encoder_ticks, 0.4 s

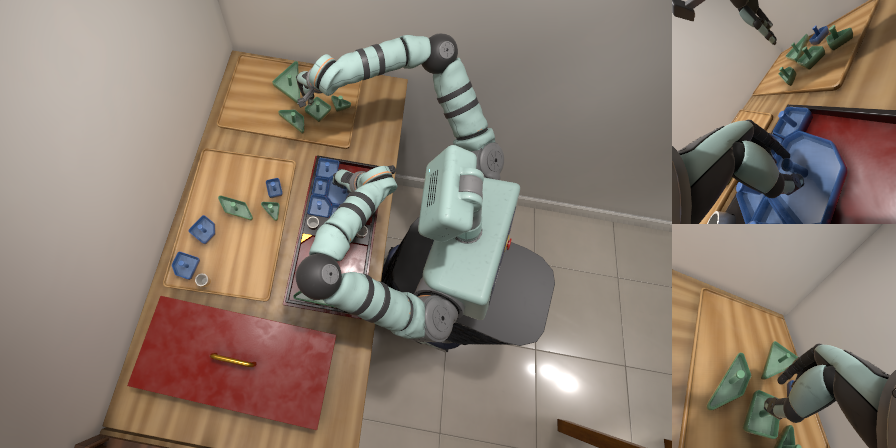R joints 145 63 -109 85 116 -97 112, 679 -230 127, 0 0 -100, 82 -57 -1, 13, tips 13 21 104, 13 57 106, 6 36 62. L joints 141 43 -89 121 104 -91 130, 473 -45 45, 1 -2 -100, -98 18 -1, 13, tips 13 -21 105, 13 -58 106, 6 -36 61. Torso joints 73. Base. Camera 352 363 978, 10 -30 -95, -92 -40 3
3695,2769,813,3014,3371,949,3319,13,13,21,104,13,57,106,6,36,62,3649,2533,1031,3421,3232,1009,3527,13,13,-21,105,13,-58,106,6,-36,61,73,0,0,2048

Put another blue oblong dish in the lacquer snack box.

3695,2768,813,3012,3371,949,3318,13,13,21,104,13,57,106,6,37,61,3652,2573,1052,3367,3271,1006,3433,14,13,-22,105,12,-57,106,6,-36,62,73,0,0,2048
